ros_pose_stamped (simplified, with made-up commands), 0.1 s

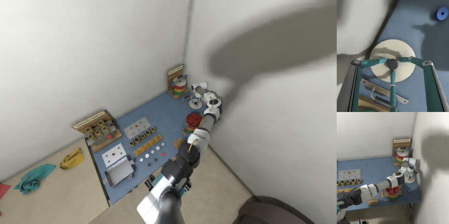R 333 -835 20, 0 0 -100, 14 99 0, 45, tips 0 -29 199, 25 15 199, -25 15 199. Base. Head -46 59. Camera 36 -63 1104, 35 -37 -86, -72 -69 0
pose: {position: {x: 0.3329, y: -0.8355, z: 0.0201}, orientation: {x: 0.071, y: 0.997, z: 0.001, w: 0.001}}
gripper: {position: 0.0449}
thumb: {thumb_x: 0.0000, thumb_y: -0.0288, thumb_z: 0.1994}
index: {index_x: 0.0250, index_y: 0.0147, index_z: 0.1992}
middle: {middle_x: -0.0248, middle_y: 0.0146, middle_z: 0.1994}
base: {forward: 0.0000, left: 0.0000, turn_left: 0.000}
head: {pan: -0.809, tilt: 1.029}

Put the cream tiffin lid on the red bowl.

pose: {position: {x: 0.3328, y: -0.8355, z: 0.0199}, orientation: {x: 0.071, y: 0.997, z: 0.001, w: 0.001}}
gripper: {position: 0.0362}
thumb: {thumb_x: 0.0000, thumb_y: -0.0238, thumb_z: 0.1993}
index: {index_x: 0.0210, index_y: 0.0126, index_z: 0.1992}
middle: {middle_x: -0.0209, middle_y: 0.0125, middle_z: 0.1994}
base: {forward: -0.0001, left: 0.0000, turn_left: 0.000}
